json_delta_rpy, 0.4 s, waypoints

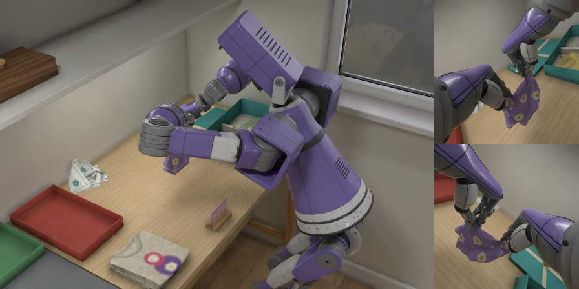R 503 -55 207, 8 9 -99, 98 16 9, 0, tips 15 39 125, 21 50 125, 3 48 124, -13 47 122. L 498 29 208, 0 -15 -99, -86 50 -7, 0, tips 15 -35 125, 21 -49 125, 6 -50 125, -12 -47 122. Base. Camera -444 1368 1281, 41 -73 -55, -87 -49 0

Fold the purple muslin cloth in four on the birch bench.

{"right": {"position": {"x": 0.2, "y": -0.4, "z": -0.2}, "rotation": {"roll": 0.0, "pitch": 0.0, "yaw": -0.1}, "grip": 0.01, "thumb": {"thumb_x": 4.2, "thumb_y": 34.9, "thumb_z": -17.5}, "index": {"index_x": -2.9, "index_y": -21.7, "index_z": -10.9}, "middle": {"middle_x": 1.8, "middle_y": -7.3, "middle_z": -4.8}, "ring": {"ring_x": 0.0, "ring_y": -0.1, "ring_z": 0.0}}, "left": {"position": {"x": 0.4, "y": 0.9, "z": -0.3}, "thumb": {"thumb_x": 4.1, "thumb_y": -35.0, "thumb_z": -16.6}, "index": {"index_x": -2.5, "index_y": 20.5, "index_z": -10.1}, "middle": {"middle_x": -0.9, "middle_y": 9.5, "middle_z": -5.0}, "ring": {"ring_x": 0.0, "ring_y": -0.1, "ring_z": 0.1}}}
